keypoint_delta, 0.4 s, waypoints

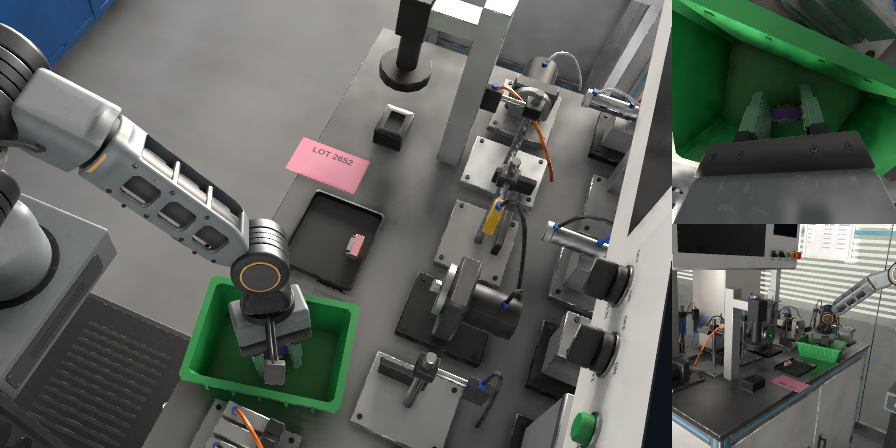R -32 864 318, 10 94 -32, -95 -1 -33, 38. Camera 1769, 5 85 53, 100 -6 0

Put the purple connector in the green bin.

R500502500513500505486500496
